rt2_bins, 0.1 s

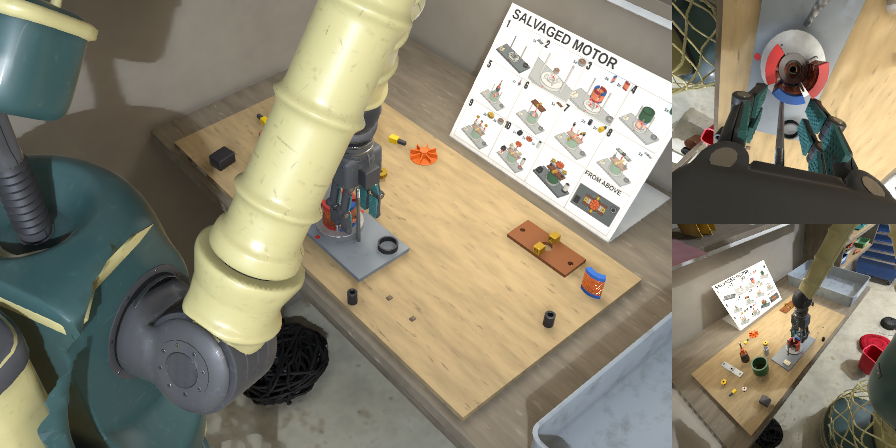R 544 -182 90, 0 0 -100, 91 -41 0, 52. Base. Camera -371 -651 1068, 62 35 -70, 46 -89 -3

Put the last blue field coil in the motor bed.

0 126 119 135 128 128 137 136 128 128 128
